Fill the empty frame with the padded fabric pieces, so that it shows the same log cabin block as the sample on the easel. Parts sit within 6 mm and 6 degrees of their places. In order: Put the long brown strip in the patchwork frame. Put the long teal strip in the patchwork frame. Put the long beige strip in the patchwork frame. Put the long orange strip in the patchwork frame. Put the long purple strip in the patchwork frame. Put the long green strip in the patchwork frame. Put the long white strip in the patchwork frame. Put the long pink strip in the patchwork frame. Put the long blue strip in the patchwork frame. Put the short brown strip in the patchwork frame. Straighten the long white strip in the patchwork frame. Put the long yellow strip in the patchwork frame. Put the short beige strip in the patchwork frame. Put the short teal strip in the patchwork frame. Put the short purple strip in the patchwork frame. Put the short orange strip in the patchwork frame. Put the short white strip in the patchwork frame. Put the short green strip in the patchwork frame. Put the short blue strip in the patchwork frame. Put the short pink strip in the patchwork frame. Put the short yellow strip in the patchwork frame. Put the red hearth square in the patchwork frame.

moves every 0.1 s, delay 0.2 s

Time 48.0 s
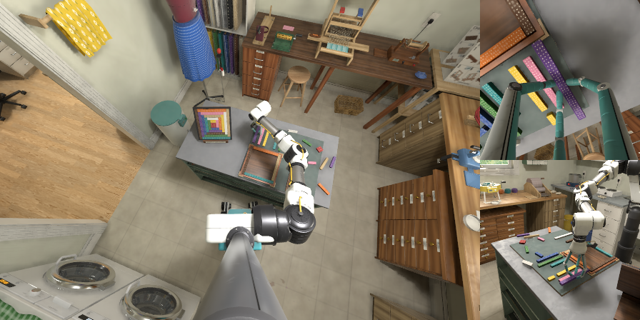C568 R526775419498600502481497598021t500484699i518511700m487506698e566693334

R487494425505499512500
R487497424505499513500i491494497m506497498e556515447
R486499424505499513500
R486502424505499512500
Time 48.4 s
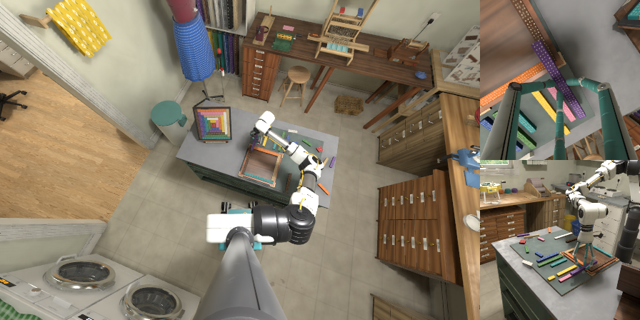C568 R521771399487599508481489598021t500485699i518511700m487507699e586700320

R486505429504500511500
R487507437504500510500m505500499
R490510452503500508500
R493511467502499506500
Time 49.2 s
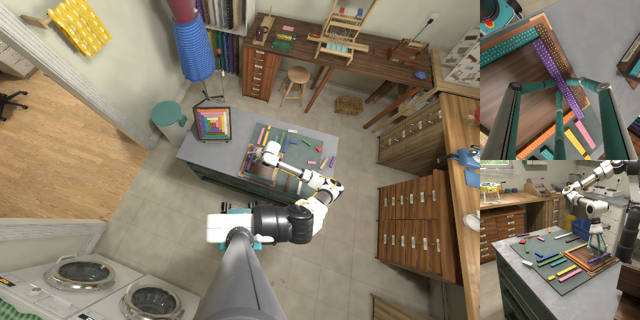C568 R513775364467593517484477596021t500485699i518511700m487506699e607706293

hold
hold
R498506499
R497511498501499500500
R496511497t500505498i491493497m506500498
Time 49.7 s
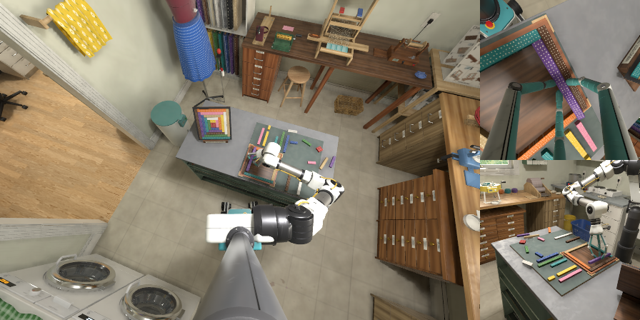C568 R513776363466593517484477596021t500485699i518511700m487506699e607706292

R496507496500499500500
R496505497499499500500
R497505499497500501500
R497504500496500501500
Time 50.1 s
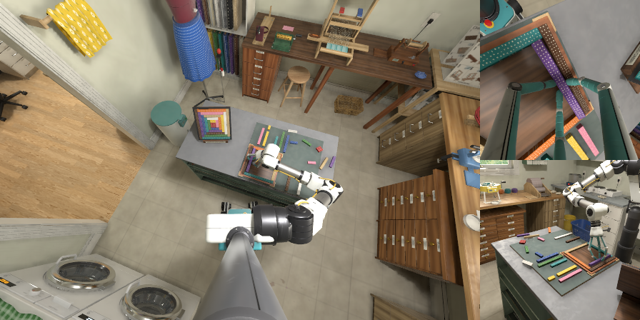C568 R512779362466593517483476596021t500485698i518511700m488506698e607708292

R497502501t500503500i493495498m504500499
R497501500498500501500t500501500i498498500m501500500
Rt500499500i501500500m499500500
Ri501501500m499501500
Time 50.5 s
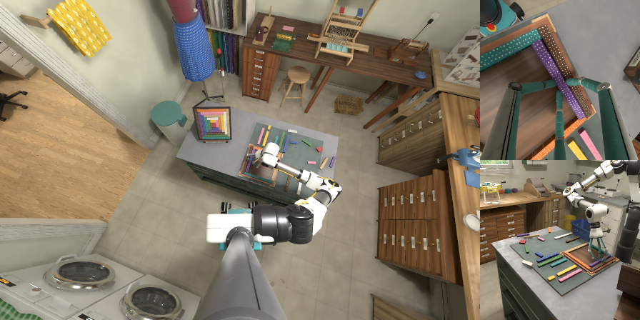C568 R511781362465593513483480596021t500485699i518511700m487506698e605708293

Rt500498500i501501500m498501500
Rt500497500i502501500m498502500
Rt500494500i505502500m494504500
Rt500493501i505502500m494504501
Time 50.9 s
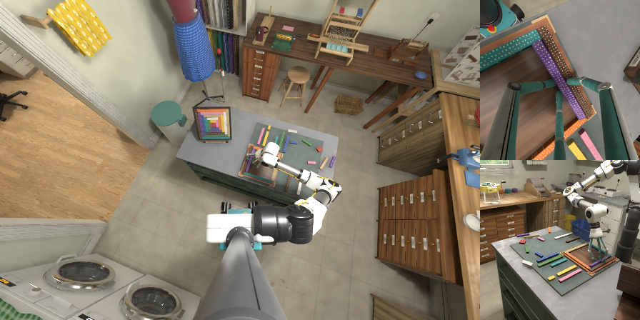C568 R511781362464593513483480596025t500483699i520512700m485507698e605708293

R499499500i503501500m495504501
Ri499499500
Rt500497501i498499500
Rt500496500
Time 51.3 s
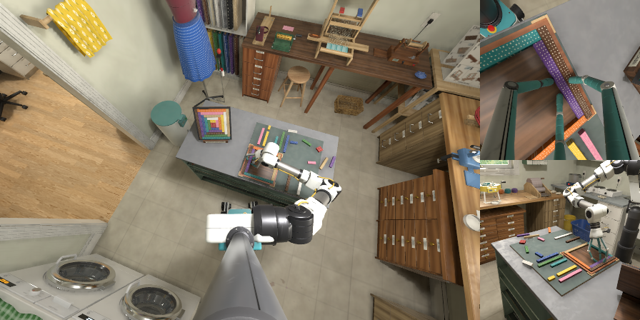C568 R511781363464593513483480597037t500477699i524514700m479512699e605708293

Rt500496501
Rt500496501
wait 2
R499494499t500496501
R500488499
R505483503500500499500
R512481508499500497500t500502500
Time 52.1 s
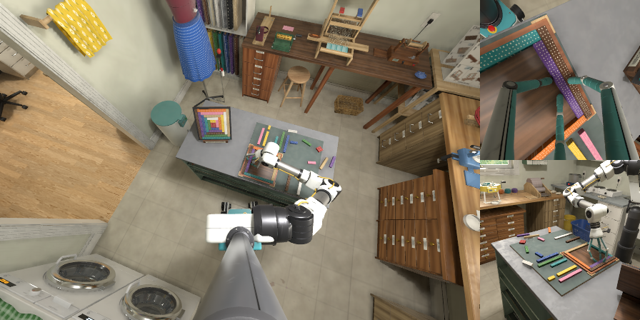C568 R511781363464593513483480597038t500474700i522513700m479512699e605708293

R524484517498500495500t500503499
R536487526498500493500
R548491533497500492500
R555494538496501491500
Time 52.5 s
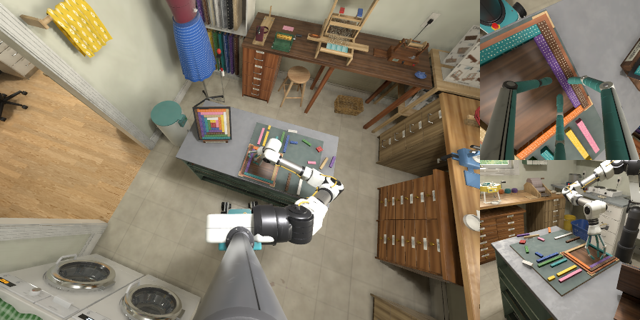C568 R516775366468594512482482597038t500474700i522513700m479512699e607705295

R559495541496501490500e503480518
R560497542496501489500e500481520
R560497542496500489500
R560498542496500489500
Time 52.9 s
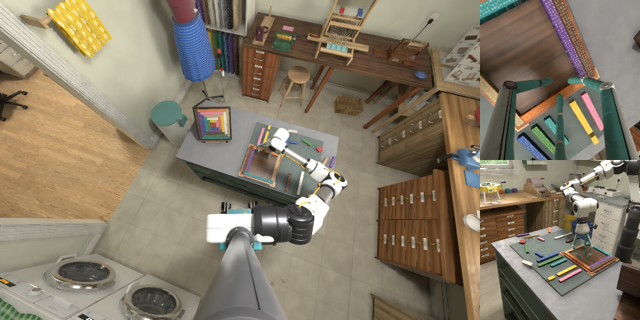C568 R535774379477597508481488597038t500475699i522513700m479512699e608699300

R560498542497500489500
R560500541497501489500
R555502538497501490500
R549504533497501491500
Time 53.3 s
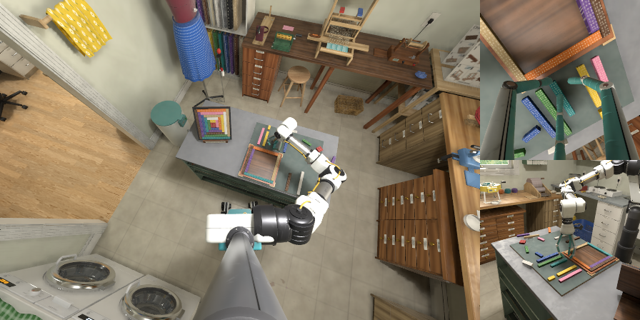C568 R553774391487599504480494598038t500475699i522513700m478512699e606694307

R537506525498500493500
R526507517499500494500
R514505509
hold
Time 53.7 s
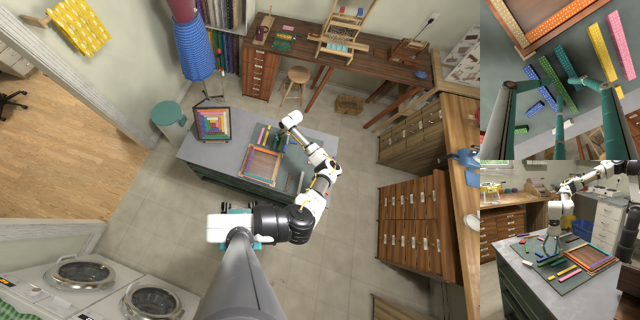C568 R572776403497600500481500598038t500475699i522513700m478512699e600692314

hold
hold
hold
R499507499
R499514499
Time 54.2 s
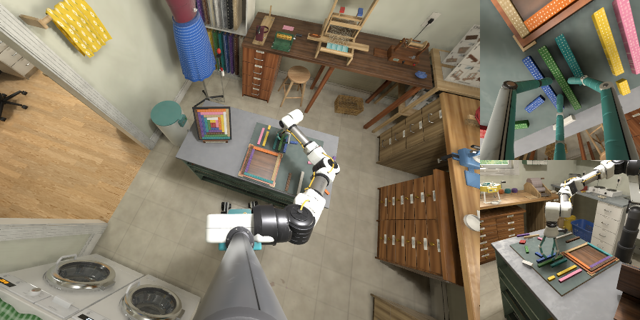C568 R575777405500600500481500598038t500475699i522513700m478512699e598692316

R499516498
R499513499t500502500i497498500m502499500
R499507499t500504500i495497500m504498500
Rt500504500i495497500m504498500
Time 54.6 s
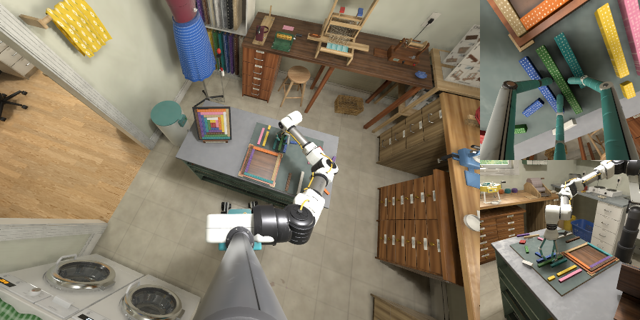C568 R575781404500600500481500598038t500475699i522513700m479512699e597694316

Rt500504500i495497500m504498500
Rt500504500i499500500m504498500
Rt500501500i498499499m501500500
Rt500503499i492496497m505497498
Rt500504498i490494496m507496497
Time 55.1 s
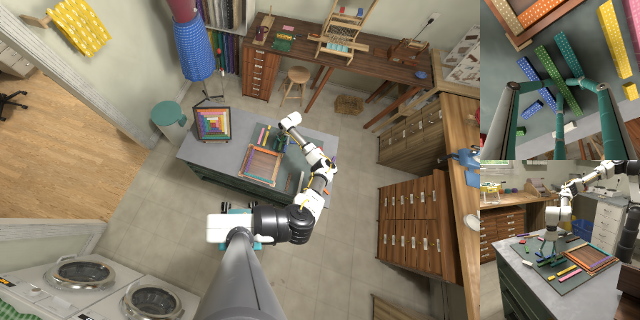C568 R574783405500600500481500598027t500480699i518510700m483510700e597694316

R499498499i491495497
R499492499t500505499i491495498m507498498
R498484498
R495476493501497501500i491494497m508499498
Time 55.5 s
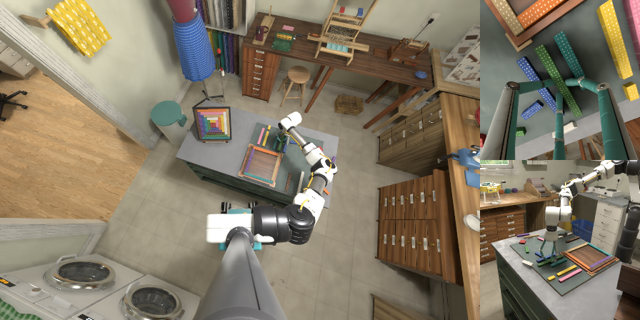C568 R574783404500600500481500598025t500481698i517510699m484508699e597694316

R491471486501492502500i490493497
R484473474502484503500i491493497e525489483
R475478463502476505500
R467485453502469507500t500505499i490494497
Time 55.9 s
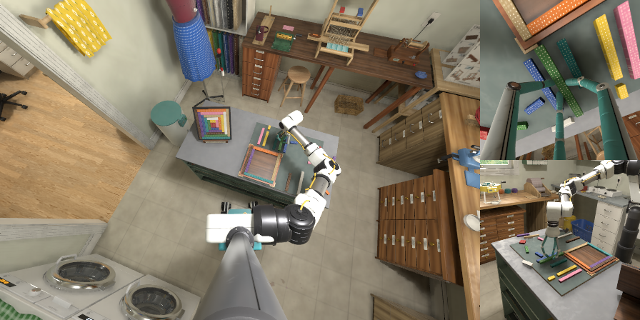C568 R573777403499600501478499597024t500482699i517509700m485508699e600693314

R463490446501464509500m507497498
R460494444500462510500
R459497443499461510500
R458498443498461510500
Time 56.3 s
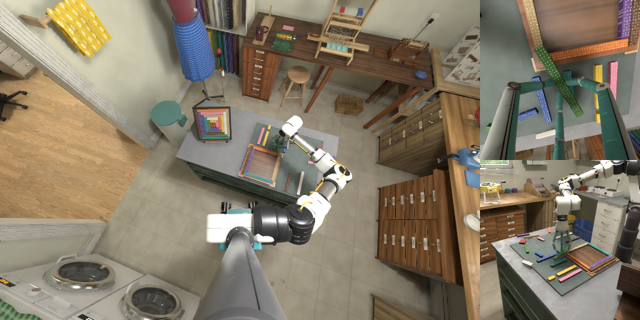C568 R562771388491600502445494583024t500482699i517509700m485508699e609690306

R458499443496461510500
R458499443495461509500
R458500444495461509500
R458500445494461508500
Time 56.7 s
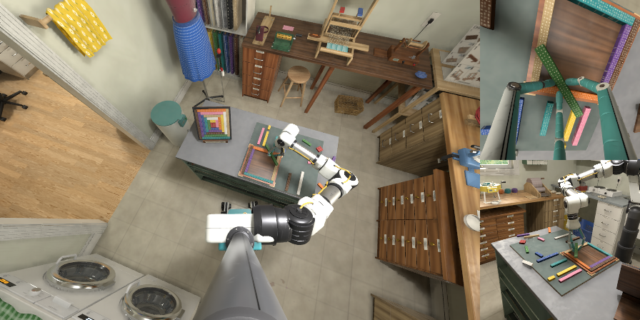C568 R548771369481598493415487552023t500482699i517509700m485507698e614689300

R458501445493461508500e492505507
R460504449493463507500
R464507455494468505500
R472510465495475504500
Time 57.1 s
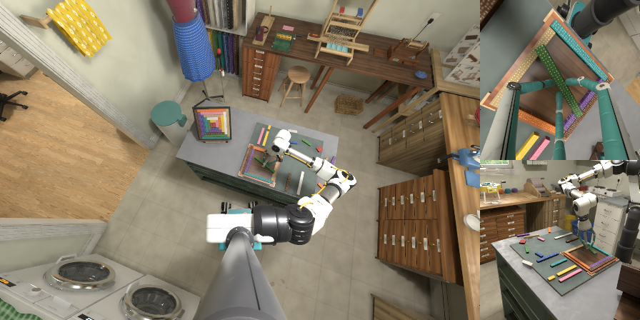C568 R536771353479596480403482517023t500482699i517509700m485507698e613691300

R480511476496483502500m507499498
R489509486
R494504493
hold
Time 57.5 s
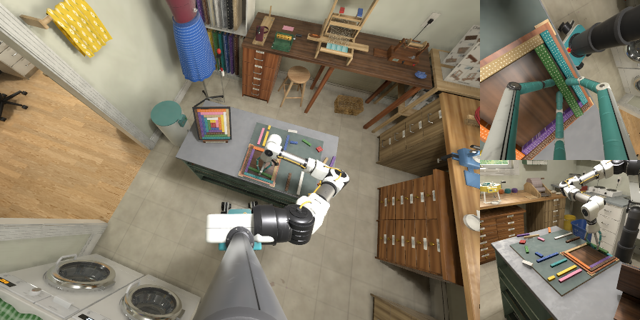C568 R526775339483593467404477486023t500482699i517509700m485507698e609695303

hold
hold
hold
R499506498500499500500
R499511497499498499500
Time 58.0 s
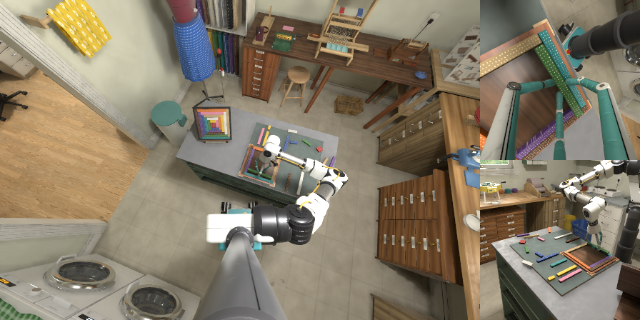C568 R526776338483593466404477484023t500482699i517509700m485507698e608696304

R500511496m508500498
R501507496
R501505497500499497500m507497498
R499505497499499496500
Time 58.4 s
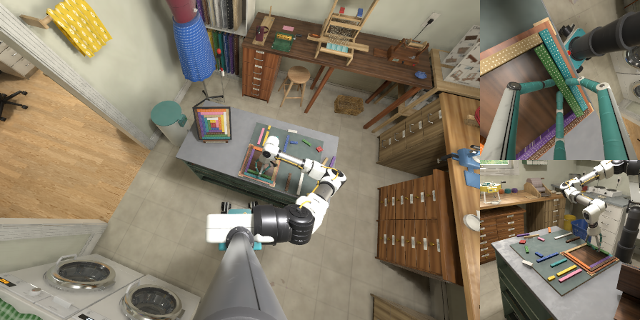C568 R526779337484592465404477483023t500482699i517510700m486508698e607697304

R497504497499500495500
R497503497499500496500t500503499i492496498m505498499
Rt500501499i497499499m502500499
R499501498t500499500i501500500m500501500
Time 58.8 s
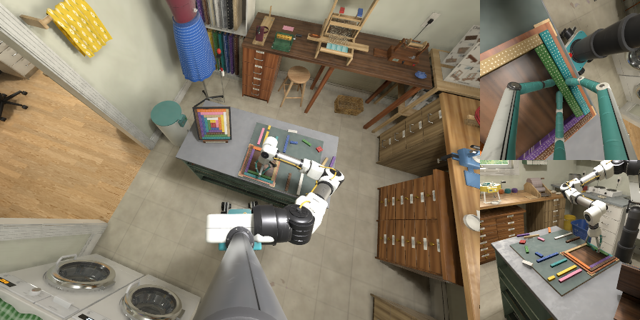C568 R526781336488593464403481483023t500482699i517509700m485507698e605698305

R499501498500500499500t500499500i501501500m499501500
Rt500498500i502501500m499502500
Rt500497500i502501500m498502500
Rt500494500i505503500m495504500
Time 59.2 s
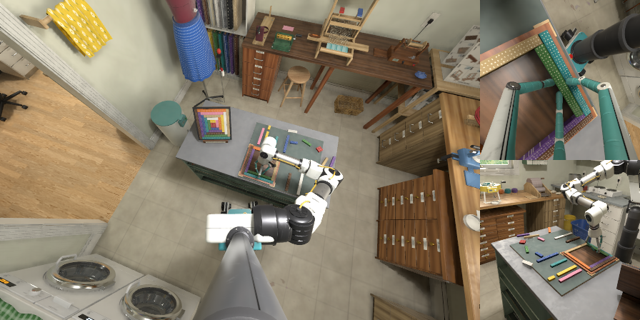C568 R526781336489593464403482483026t500481699i518510700m484507699e604698305

Rm494505501
Rm497503501
Rt500499501i501500500m497502501
Ri499499500m497503501
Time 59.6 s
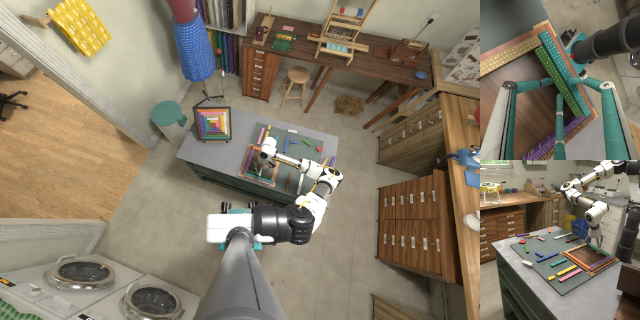C568 R526781336490593464403483483037t500475699i523513700m480511699e604699306

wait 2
R499494499t500499500m497502501
R499488499
R499485499
R499485499m501499500
hold
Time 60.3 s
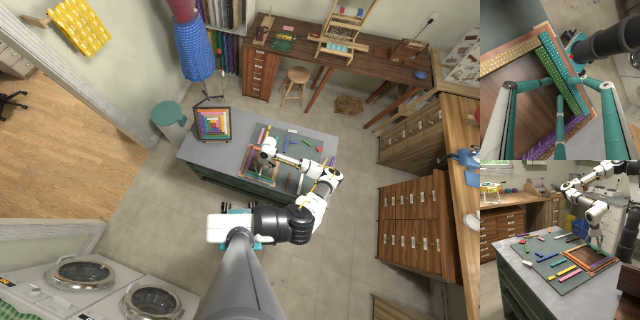C568 R526780336490593464403483483040t500474700i522512700m476514700e604698305

R499494499
hold
hold
hold
